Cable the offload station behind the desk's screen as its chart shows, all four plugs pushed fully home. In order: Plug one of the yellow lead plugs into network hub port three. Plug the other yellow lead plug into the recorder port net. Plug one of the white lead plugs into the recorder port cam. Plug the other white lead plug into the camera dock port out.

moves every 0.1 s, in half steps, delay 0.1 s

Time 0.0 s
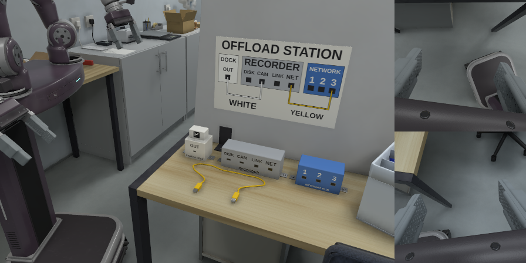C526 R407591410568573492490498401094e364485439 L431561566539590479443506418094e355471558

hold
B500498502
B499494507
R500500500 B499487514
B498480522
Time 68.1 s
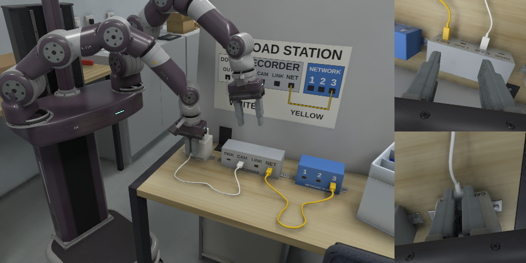C526 R495639488504600509409500541012e440536477 L539600466520597487411524539050e476514509

R500496504
hold
hold
R500498504
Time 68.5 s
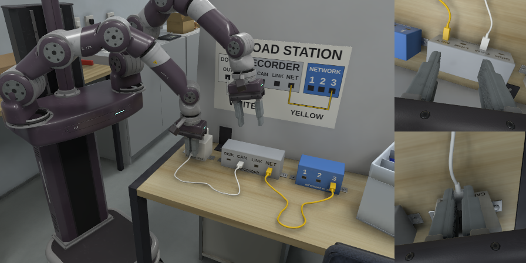C526 R495639488504600508409500541012e440536477 L539600466520597487411523539050e476514509

hold
R498498500500500500500
hold
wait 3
R498498502500500498516
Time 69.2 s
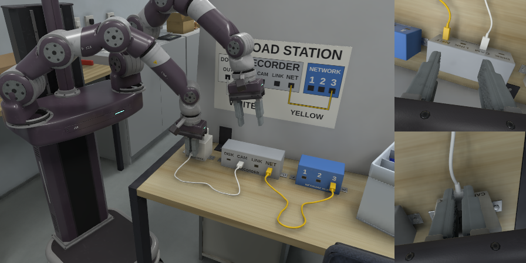C526 R495639488504600508409500541012e440536477 L539600466520597487411524539050e476514509

R498498502502500498500
R498498502
hold
hold
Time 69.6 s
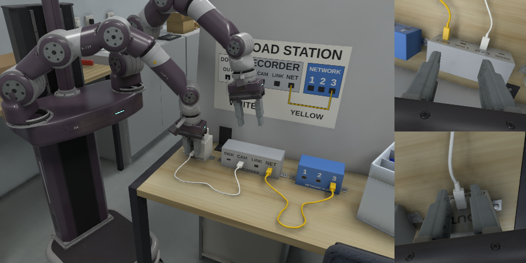C526 R495639488504600509409500541028e440536477 L539600466520597487411523539050e476514509

hold
R495488491
R490468483498500498500
R479450468497500492500
R469438453496500481500
R460434438495502475522
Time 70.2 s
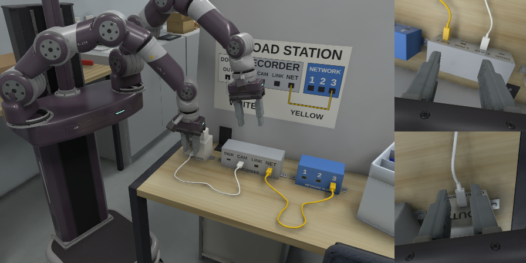C526 R493634485507599508409503541028e437530475 L539600466520597487411523539050e476514509

R453434429493502473500
R451444429490502477500
R454456435492502481500
R465468448493500487500
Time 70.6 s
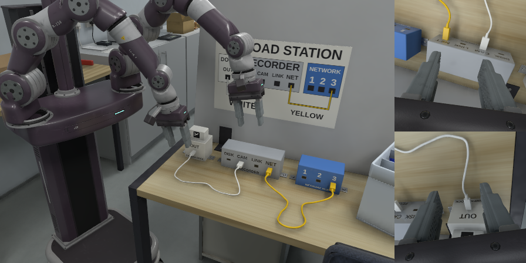C526 R484621471525597503412522541050e422514469 L539599466520597487411523539050e476514509

R474476461495500491500
R482486476
hold
R496498498498500500500
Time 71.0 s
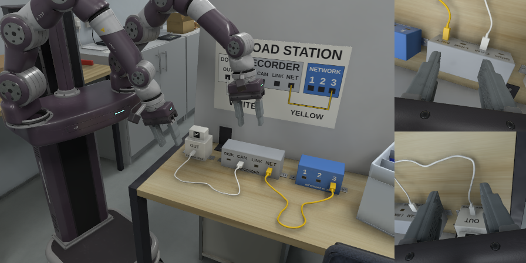C526 R479616463532595500413529541050e415508466 L539599466520597487411523539050e477514509

hold
hold
hold
hold
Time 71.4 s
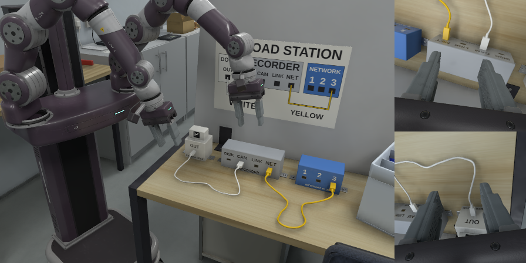C526 R478616463532595499413530540050e414508466 L539600466520597487411523539050e477514509

hold
hold
hold
hold
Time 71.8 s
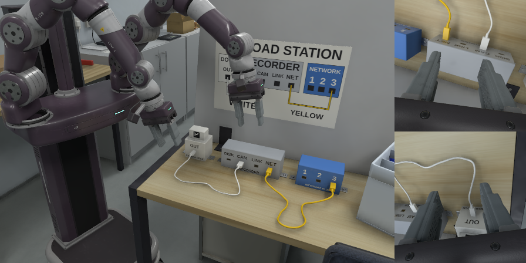C526 R478616463532595499413530540050e415508466 L539600466520597487411524539050e476514509

hold
hold
hold
hold
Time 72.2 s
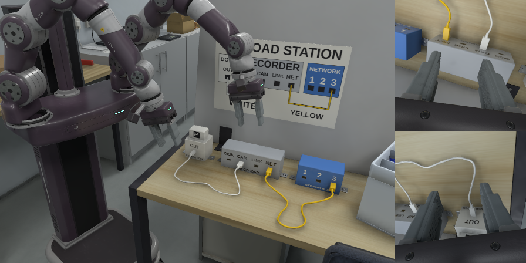C526 R478616463532595499413530540050e415508466 L539600466520597487411524539050e476514509

done
